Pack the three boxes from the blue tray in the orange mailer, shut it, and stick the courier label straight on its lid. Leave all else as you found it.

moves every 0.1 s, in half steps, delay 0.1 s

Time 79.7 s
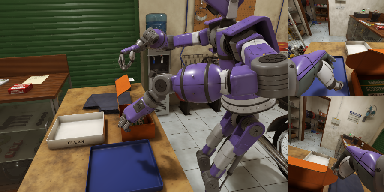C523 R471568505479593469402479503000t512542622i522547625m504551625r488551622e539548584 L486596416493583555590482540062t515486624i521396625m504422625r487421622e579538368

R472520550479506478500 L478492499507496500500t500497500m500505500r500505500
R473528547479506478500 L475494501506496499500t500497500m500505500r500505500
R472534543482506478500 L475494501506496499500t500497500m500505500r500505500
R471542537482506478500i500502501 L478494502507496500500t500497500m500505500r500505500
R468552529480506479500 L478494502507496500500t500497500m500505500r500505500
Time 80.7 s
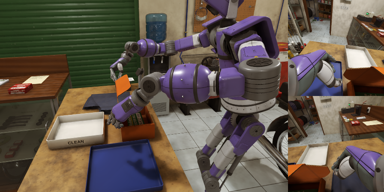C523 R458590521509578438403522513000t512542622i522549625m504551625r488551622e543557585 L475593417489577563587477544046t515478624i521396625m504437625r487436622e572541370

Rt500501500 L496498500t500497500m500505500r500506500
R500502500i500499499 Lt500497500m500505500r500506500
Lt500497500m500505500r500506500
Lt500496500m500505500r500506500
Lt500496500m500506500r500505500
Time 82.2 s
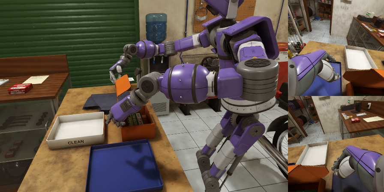C523 R457592521511577437404524513000t511541622i521547624m504551625r488551622e542557584 L474593418489577563587476544024t515462625i521396625m504450626r487449622e571541371

Lt500496500
Lt500497499i500503501m500501499r500480500
Lt500499500i500501500m500500499r500483500
Lt500499500i500504501r500504499
Ri501502501 Lt500499500i500502500r500506499
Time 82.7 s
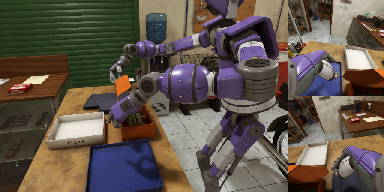C523 R457592521511577437404524513000t511541622i521547624m504551625r488551622e542557584 L474593418489577563587476544019t515458624i521399626m504450625r487434622e571541371

Li500500499r501506499
Rt500501499 Lr501505500
Lr500504500
Ri499499500 Lt500501500i500494498m500499500r500502500
Rt499501500 Lt500494498i500495499m500501500r500481500
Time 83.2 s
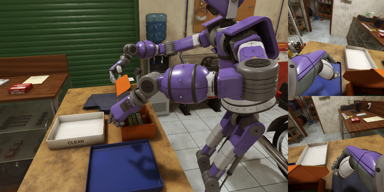C523 R457592521511577437404524513000t512542622i522549625m504551625r488551622e542557584 L474593418489577563587476544015t515457624i521405627m504449625r487447622e571541371

Lt501488495i500499500m500503498r500481500
Lt502484493i500503501m500505498
hold
Lt499501501i500498500m500501500
Lt499501501i500499500m501501500
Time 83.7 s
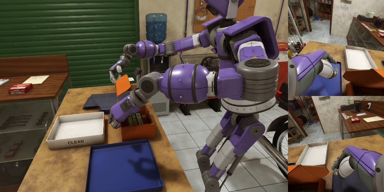C523 R457592521511577437404524513000t511542622i522549625m504551625r488551622e542557584 L474593418489577563587476544000t517443618i520406627m504453623r487428621e571541371

Ri499498499 Lt499499499i500502500m501501499
Lt500496498
Lt499505502i500497499m500499500r500501500
Lt498510504i501492498m499498501
hold
hold
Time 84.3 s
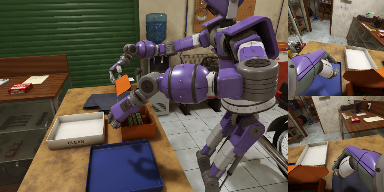C523 R457592521511577437404524513000t511542622i521549625m504551625r488551622e542557584 L474593418489577563587476544004t517447620i521403627m504452623r487428621e571541371

Li500499500
hold
Lm500499501
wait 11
Rt500502500
hold
hold
hold
hold
hold
hold
hold
hold
hold
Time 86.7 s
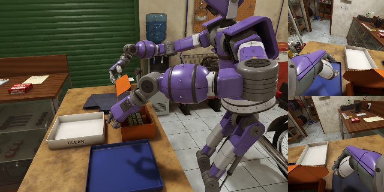C523 R457592521511577437404524513000t511542622i521549625m504551625r488551622e542557584 L474593418489577563587476544011t517451622i521399626m504452624r487429621e571541371

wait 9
Lt498511502i500502499m500492501r500504500
Li500503499r500505500
Li500503499m500493501r500505500
Li500505500r500505500
Li500506500r500505500
Li500506500r500505500
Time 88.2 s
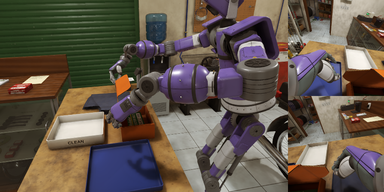C523 R457592521511577437404524513000t511542622i521549625m504551625r488551622e542557584 L474593418489577563587476544023t515462624i521405625m504444625r487435621e571541371

Li500506500r500505500
Li500506500r500505500
Li500506500r500504500
Li500506500
Lt500503500i500506500
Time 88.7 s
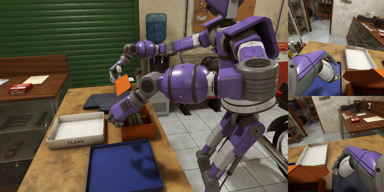C523 R457592521511577437404524513000t511542622i521549625m504551625r488551622e542557584 L474593418489577563587476544018t515462624i521415625m504444625r487443622e571541371

Li500505500
Li500505500
Lt500502500i500505500
Li500505500
Lt500502500i500505500
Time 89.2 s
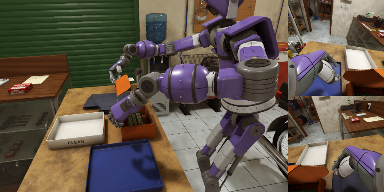C523 R457592521511577437404524513000t511542622i521549625m504551625r488551622e542557584 L474593418489577563587476544017t515466624i521423625m504444625r487443621e571541371

Li500504500
Li500504500
Lt501501500i500504500
Li500504500
Li500504500
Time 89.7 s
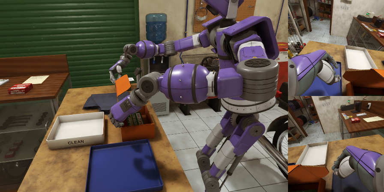C523 R457592521511577437404524513000t511542622i521549625m504551625r488551622e542557584 L474593418489577563587476544016t515467624i521430625m504444625r487443621e571541371

Lt500501500i500504500
Li500504500
Li500504500
Lt500501500i500504500
Li500504500
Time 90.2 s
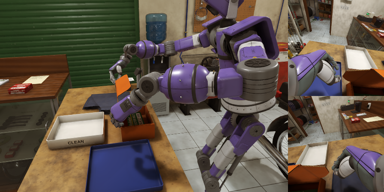C523 R457592521511577437404524513000t511542622i521549625m504551625r488551622e542557584 L474593418489577563587476544014t515468624i521436625m504444625r487443621e571541371

Li500504500
Li500504500
Li500504500
Lt500497500i500501500m500501500
Lt501484495i500507497m500504498
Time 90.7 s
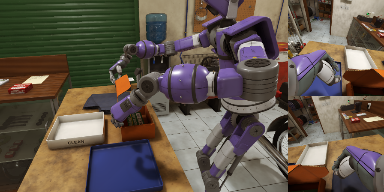C523 R457592521511577437404524513000t511542622i521549625m504551625r488551622e542557584 L474593418489577563587476544011t515469624i521442625m504444625r487443621e571541371

Lt500497500i500502500m500499500
Lt500498501m500499500
hold
Lt501492497i500504498m500503499
Lt500500501i500500501m500499500
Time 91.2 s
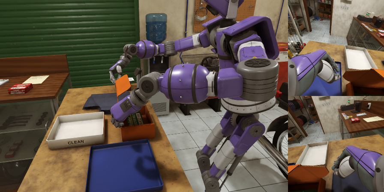C523 R457592521511577437404524513000t511542622i521549625m504551625r488551622e542557584 L474593418489577563587476544004t515463624i521444625m504444625r487443621e571541371

Lt500501501i500499501m500499501
Li500498501m500498501
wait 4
L500498500
hold
hold
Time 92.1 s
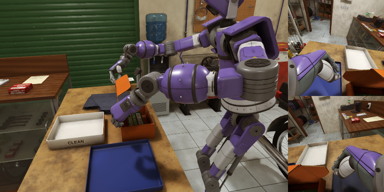C523 R457592521511577437404524513000t511542622i521549625m504551625r488551622e542557584 L474592418489577563587476544004t515462625i521444625m504444625r487443621e571541371

hold
Lt500495500i500505500m500505500r500504500
Lr500505500
Lt500495500i500505500m500505500r500505500
Lt501491497i500506498m500502499
Lt502478491i499513495m501505497
Lt503474488i498516493m501507496r500501500
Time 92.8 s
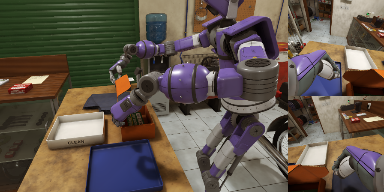C523 R457592521511577437404524513000t511542622i521549625m504551625r488551622e542557584 L474592418489577563587476544000t515458625i521448626m504449625r487448622e571541370

Lt502480492i498513495m500505498
R498500497 L498500504t502491496i500508497m500502499
R496500486 L493500511t501500499i503504499m499500500
R497500476 L491500520i501503499
R501502476 L495500519
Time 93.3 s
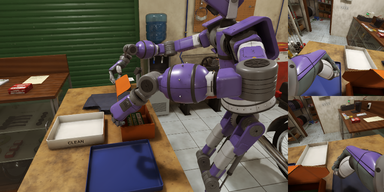C523 R456592520511577437404524512000t511542622i521549625m504551625r488551622e542557583 L473592419490577563587476543000t514456624i521448626m504450625r487449622e570541371

R508500483 L504500518
R518500491 L514500515m501500500
R526500496 L522500512
R534500493 L528498515
R538498489499500498500 L531498520r500504500
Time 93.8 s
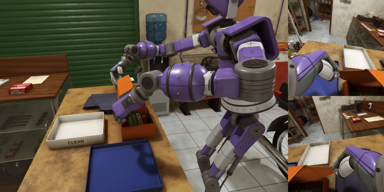C523 R459592516510577437404524513000t511542622i521549625m504551625r488551622e543558583 L475592423489577563587476544000t514457623i521448626m504450625r487449622e570541371

R542498484 L533500527t501494498i500505498m500502499
R545498474i500497499r500496500 L532500537t502493498i500506498
R544498465 L531500547t503492498i499507497m500503499
R541500460 L524500551t502490497i499507497
R534500456 L517500553t502491497
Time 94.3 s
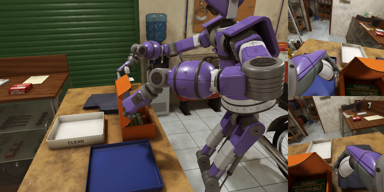C523 R470592512510577437404524513000t511542622i521549625m504551626r487548622e547559588 L484592430489577563587476544000t514455623i522448626m504449625r487453622e574540369

R527502453 L509500553t502495499i499505498m500502499e476506510
R519502451 L501502551e470506512
R509500454 L495500545t502494498r500496500
R502500468i500499500r500504500e485498483 L494502532t502493498i499506498m501503499
Lt503492497i499507498
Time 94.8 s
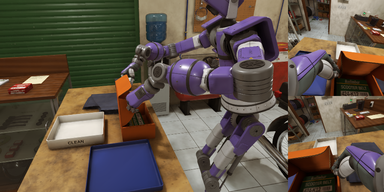C523 R476592501511577437404524513000t511542622i521549625m504551626r488547622e545562584 L486592443489577563587476544000t513455624i521448626m504449625r487453622e568542372

R499500510 L504500491t503491497i499508497
R496500535 L508500467t503490497m500504498
R489500558 L507500444t502492497m500503498
R480500566 L502500431t502499499i500503499m500501499
R471502563 L492502430t501500499i500502499
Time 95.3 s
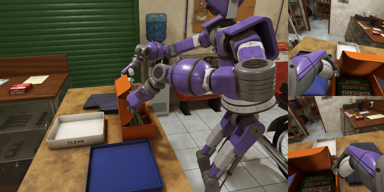C523 R475592505511576436404524513000t511542622i521549625m504551626r488551622e546560587 L487592439489577563587476544000t513455624i521448626m504449625r487449622e571541370

R467502546 L484502444t501499499
R471500530 L483500461t501498499i500503499
R479500515 L486500478
R490500506 L492500491i500503499
hold
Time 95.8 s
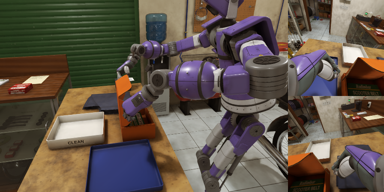C523 R468592516511576436404524513000t511542622i521549625m504551626r488551622e547559589 L483592425490577563587476543000t514456623i521448626m504449625r487449622e575539369

hold
R500500500
R492496498500496504500t499500500i500499500m500499500r500501500 L494496499498504504500t501500500i500501500m500499500r500499500
R474488492501484513500t499492501i500508501m500507500r499509501 L484488493494512513500t501508501i501492501m500492501r500491501
R466484486503472520500t499481501i501519501m499519502r500514501 L477482493491520520500t500520501i501483501m500482501r500486501
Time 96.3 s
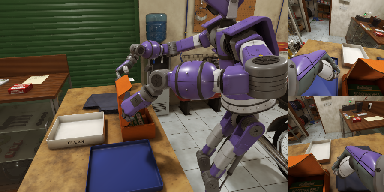C523 R466592516511577437403522510000t511542622i521549625m504552626r488551622e547559589 L482592425489577563588478542000t514457623i522448626m504448625r487449622e575539369

R476488480503468524500t500477501i501523501m500521500r500517500 L479486504489526521500t500525500i500477500m500479500r500483500
R490494476503470524500t501483500i500519499m500516499r501511499 L484494517489530521500t500518500m500486499r501489499
R495496473503470524500t502492500r500510499 L487498525489530521500i499491499m500493499r500490499
R497498472503470524500i499504499r500507500 L486498527489530521500i499498499r500493500
R499500468503470524500t502500500 L486498530488530519500
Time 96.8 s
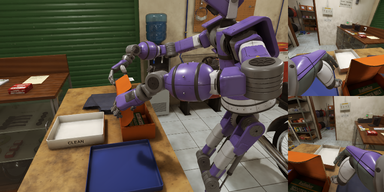C523 R462589511511581442402501482040t512519623i521573626m503574625r488571621e543560584 L477589428489581557598500519040t514481624i522425626m504427625r488429621e573540370

R499500468502470522500 L487500529488530519500
R500498469503470520500t502500501e488502481 L490500530490528518500t501499500i500501500
R502500468503474517500t502500501e488500481 L492500529493524516500
R503500467501482513500t503500501 L490500530496518512500
R504502469501488509500 L493502530497512507500
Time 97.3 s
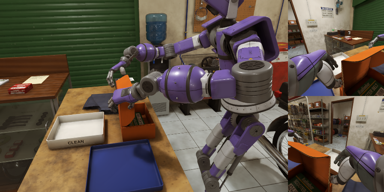C523 R462589502510584447411484457040t513519624i521574625m503574625r487575622e541561579 L474589435490584553598516493040t514481624i521426625m504426625r487425622e568543372

R505502471t504501500 L494502532t501499501
R505500471 L496500528498502501500t502499501
R506500472t503502500 L498500527
R511500479 L502500522e490498504
R518502487 L509502518e497494499
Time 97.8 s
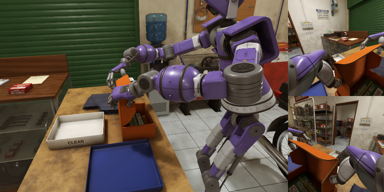C523 R463589495510585448413482454041t515518624i521574625m503574625r487575622e539562575 L473589443490585552598518488040t514481625i521426625m504426625r487425622e564545374

R523506495t503502500 L519504512
R529508501t503502500 L529508508t503499500
R536512506 L536514508
R540518508 L540520508
R542526511 L544524506
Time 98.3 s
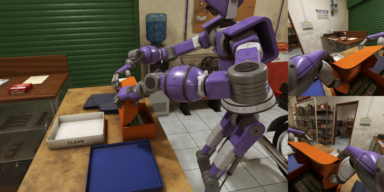C523 R471592495509585448413482454039t515520624i521574625m503574625r487575622e542564579 L480592446490585552598518489039t514480625i521426625m504426625r487425622e566544373

R543532513e530508529 L544530503t503500499
R541536512i500499500 L540536501
R533540512t502500500 L535540500
R528546511i500498500 L531544500t502500500
R520540509i500497500m501499500 L523538500t501500500i499501500m500499500
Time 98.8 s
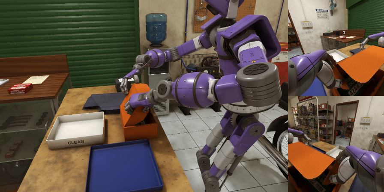C523 R481600498509585448413481454042t516519625i521576626m504576625r487575622e550567586 L491601446490585552598519489042t516482624i521425625m504425625r487425622e573545370

R515534505t501501500m501498500 L514532500t500495500i499503500m500502500r500505500
R509524504m500497500 L508524502t500492500i500504500
R506516501t501502500i500500499m500496500 L504514502t500492499
R500510500i500501500m499496500
Rm499496500
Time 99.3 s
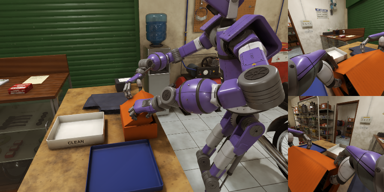C523 R484606499509585447413481454042t514518625i521573625m505576625r487575622e554570588 L494606446490585552598519488037t513479624i521429625m505424625r487430622e574547370

Rt503503500m499496500 Lt502497500i500499500
Rt503504500m499496500 Lt502499500i500498500
R499504506t503499500i500505500m499501500r500505500 L495498496499500498500t502501500i500497500m499500500r500498500
R496500517503500498500t503492500i500511500m499508501r500511500 L489490486493502497500t502512502i500487502m499490502r500487502
R494494532506498499500t504484499i500515500m498515500r500515500 L479478473487506494500t502524501i500474501m500479501r500478502
R494486544507498500500t502478499i500517500m499522499r500517500 L470466462481510493500t502528499i500473499m500475500r500468500
